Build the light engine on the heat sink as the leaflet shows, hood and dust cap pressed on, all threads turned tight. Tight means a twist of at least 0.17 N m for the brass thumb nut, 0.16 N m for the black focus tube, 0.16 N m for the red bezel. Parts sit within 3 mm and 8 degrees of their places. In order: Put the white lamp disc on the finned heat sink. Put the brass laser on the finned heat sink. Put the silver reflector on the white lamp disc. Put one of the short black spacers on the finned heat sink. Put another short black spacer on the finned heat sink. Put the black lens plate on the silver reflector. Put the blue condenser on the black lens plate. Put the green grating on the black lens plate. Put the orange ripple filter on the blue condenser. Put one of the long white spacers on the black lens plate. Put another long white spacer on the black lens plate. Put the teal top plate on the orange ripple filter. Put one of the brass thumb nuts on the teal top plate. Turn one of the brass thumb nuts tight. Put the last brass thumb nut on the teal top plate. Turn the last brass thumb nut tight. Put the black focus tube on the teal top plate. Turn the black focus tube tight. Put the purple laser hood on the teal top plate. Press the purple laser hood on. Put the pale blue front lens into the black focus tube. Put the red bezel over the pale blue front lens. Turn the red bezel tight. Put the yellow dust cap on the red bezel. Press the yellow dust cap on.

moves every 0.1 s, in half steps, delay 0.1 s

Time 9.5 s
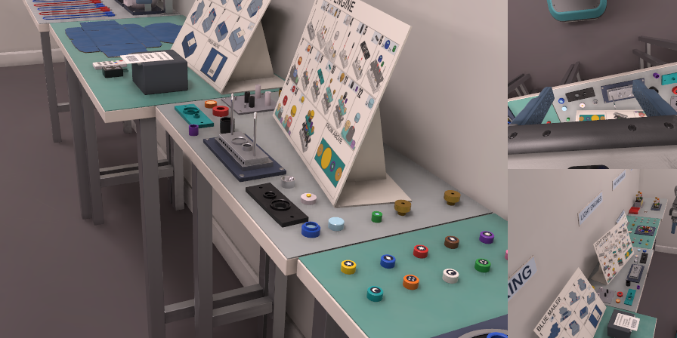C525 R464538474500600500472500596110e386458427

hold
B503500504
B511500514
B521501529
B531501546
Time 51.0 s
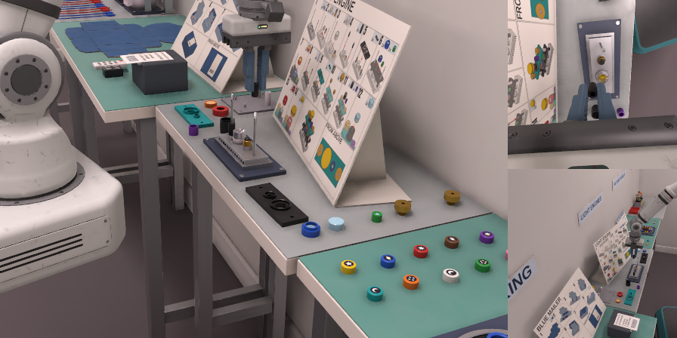C525 R506585513500600500409500459012e450464471

R502510446
R501514473
R502510492
hold
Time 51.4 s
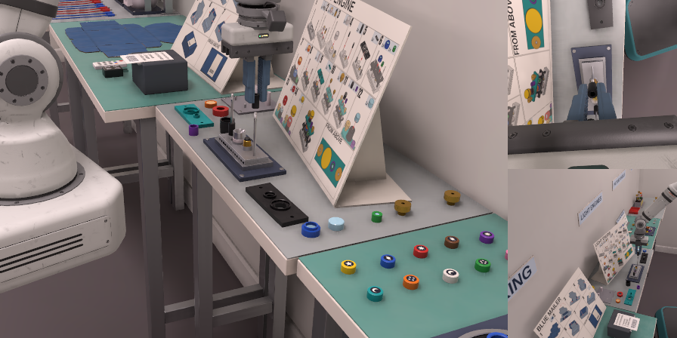C525 R506587505500600500409500459012e450464468

R501502502
hold
hold
hold
R500504500
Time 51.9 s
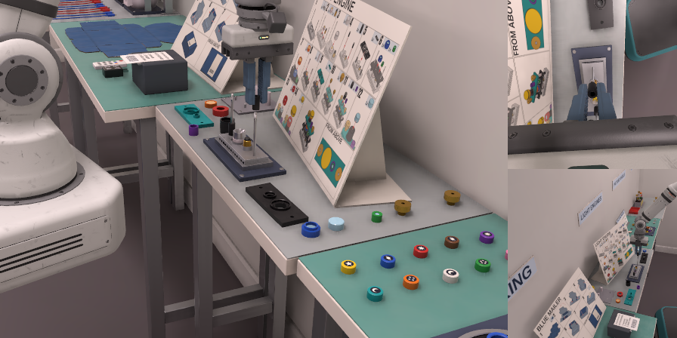C525 R506588505500600500409500460012e450464468

R498508501
R497510499
R499508498
R500510500
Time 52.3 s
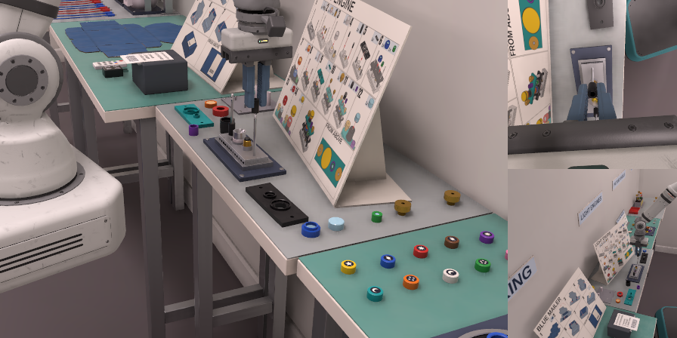C525 R506589505500600500409500460012e451464469

R501510502
R500510500
R499510498
R500510500
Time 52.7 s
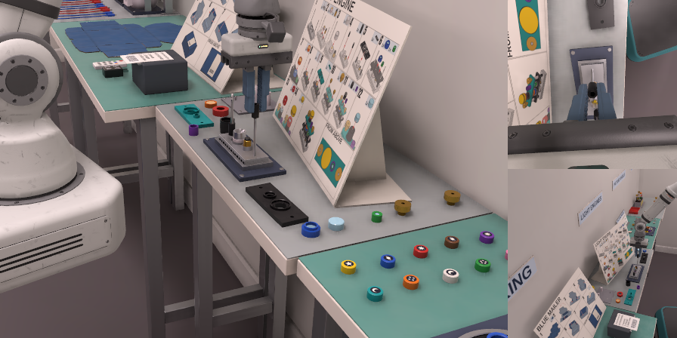C525 R506592505500600500409500460012e453465470

R500506500
hold
hold
hold
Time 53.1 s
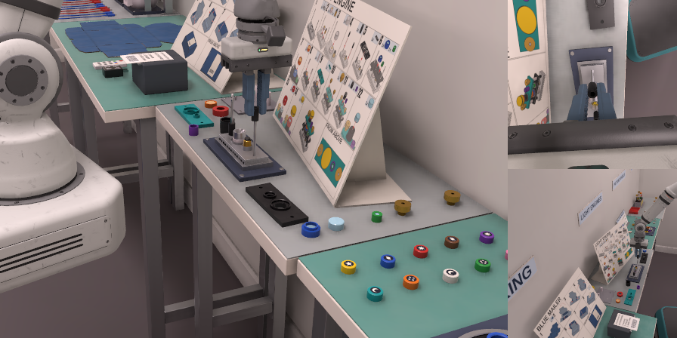C525 R506593505500600500409500460012e453465470

R500516500
R500536500
R500552500
R500558500
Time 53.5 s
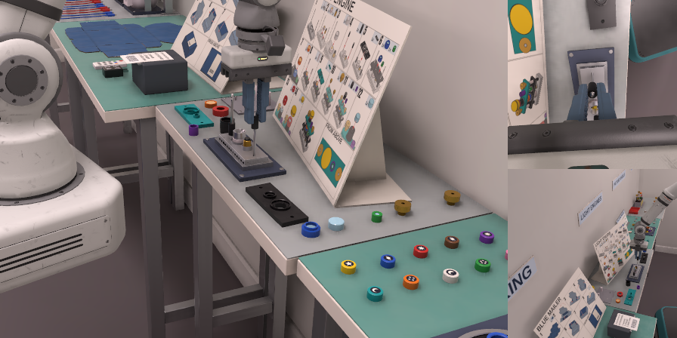C525 R506600505500600500409500460012e458467473

R500554500
R500546500
R500528500
R500514500
